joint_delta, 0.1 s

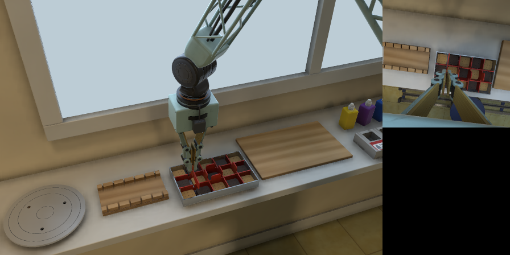R joints -32 38 111 -3 28 35, 663 381 103, 6 1 -100, -1 -100 -2, 2. Torso joints 107. Camera -145 655 873, 76 -26 -60, -33 -94 -1

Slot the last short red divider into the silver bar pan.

R497506498487499513498
